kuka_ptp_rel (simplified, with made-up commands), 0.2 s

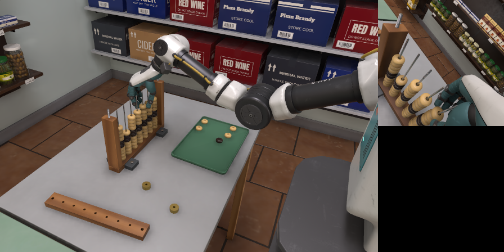R joints 52 7 62 22 -80 -27, 674 -241 155, 0 0 -100, 90 44 0, 20, tips 15 29 125, 22 64 126, 4 64 125, -13 58 121, -28 60 109. Torso joints 370. Base. Camera 166 441 650, 36 -74 -57, -88 -46 4

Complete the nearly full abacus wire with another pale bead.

PTP_REL {A1 -0.11, A2 0.02, A3 0.06, A4 0.03, A5 0.04, A6 -0.02}
GRIP(30.1)
SET_thumb({thumb_x -0.2, thumb_y -4.7, thumb_z 0.3})
SET_index({index_x 0.2, index_y 5.1, index_z 0.2})
SET_middle({middle_x 0.0, middle_y 4.9, middle_z 0.2})
SET_ring({ring_x 0.0, ring_y 5.7, ring_z 0.0})
SET_little({little_x 0.0, little_y 6.7, little_z 0.0})
